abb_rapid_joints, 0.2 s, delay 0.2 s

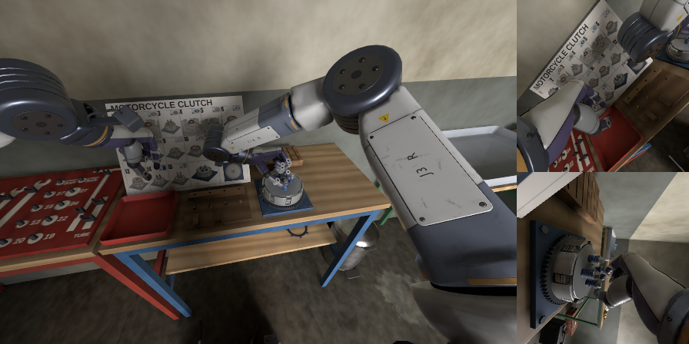R joints 115 2 -131 82 -82 116 -86, 510 -162 933, -53 -55 -64, 67 -74 8, 11, tips 15 29 124, 15 65 125, 7 44 74, -10 40 66, -22 39 59. L joints 119 57 -97 121 84 -73 53, 497 177 1033, 0 0 -100, -97 26 0, 11, tips 15 -28 124, 15 -66 126, 7 -43 74, -10 -40 66, -22 -39 59. Torso joints 586. Base. Camera 133 -15 1306, 75 -13 -65, -18 -98 0
T_ROB_R: MoveAbsJ [114.7,1.5,-130.7,81.5,-81.7,115.6,-85.7], vmax, fine, tool0;
T_ROB_R: g_MoveTo 10.6;
T_ROB_R: Set_thumb [14.9,28.8,124.0];
T_ROB_R: Set_index [15.3,64.9,125.2];
T_ROB_R: Set_middle [6.7,44.0,74.1];
T_ROB_R: Set_ring [-9.6,40.3,65.7];
T_ROB_R: Set_little [-21.5,38.9,59.4];
T_ROB_L: MoveAbsJ [118.7,56.6,-96.6,121.3,83.6,-73.1,52.7], vmax, fine, tool0;
T_ROB_L: g_MoveTo 11.3;
T_ROB_L: Set_thumb [15.0,-28.3,124.2];
T_ROB_L: Set_index [15.4,-65.8,125.7];
T_ROB_L: Set_middle [6.7,-43.4,73.9];
T_ROB_L: Set_ring [-9.7,-40.4,65.9];
T_ROB_L: Set_little [-21.6,-38.9,59.5];
Set_torso [586.3];
Set_base [0.0,0.0,0.0];

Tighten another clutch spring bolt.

T_ROB_R: MoveAbsJ [119.3,3.6,-129.9,97.1,-92.8,107.2,-90.1], vmax, fine, tool0;
T_ROB_R: Set_thumb [14.9,28.1,124.3];
T_ROB_R: Set_index [15.3,64.5,125.1];
T_ROB_R: Set_middle [6.6,44.1,74.3];
T_ROB_R: Set_ring [-9.6,40.4,66.1];
T_ROB_R: Set_little [-21.3,38.9,59.4];
T_ROB_L: MoveAbsJ [118.7,56.5,-96.6,121.3,83.6,-73.1,52.8], vmax, fine, tool0;
T_ROB_L: g_MoveTo 11.5;
T_ROB_L: Set_thumb [15.0,-28.4,124.2];
T_ROB_L: Set_index [15.3,-65.6,125.7];
T_ROB_L: Set_middle [6.6,-43.5,74.0];
T_ROB_L: Set_ring [-9.7,-40.4,66.0];
T_ROB_L: Set_little [-20.7,-38.9,59.6];
